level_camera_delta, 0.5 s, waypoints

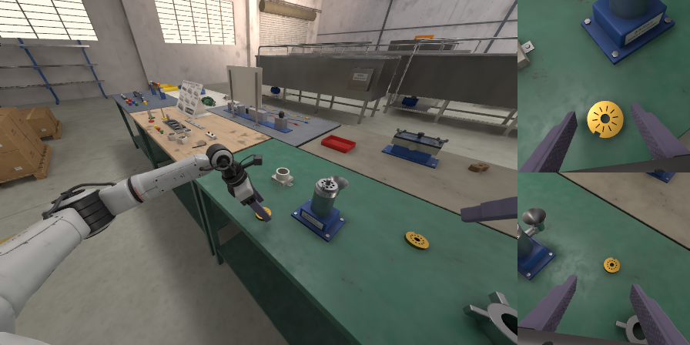R 413 232 191, 19 81 56, 95 0 -32, 81. L 16 454 433, 47 88 12, 26 0 -97, 82. Camera 489, 0 57 82, 100 0 0

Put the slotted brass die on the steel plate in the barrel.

R500500500 L502518500500500500460
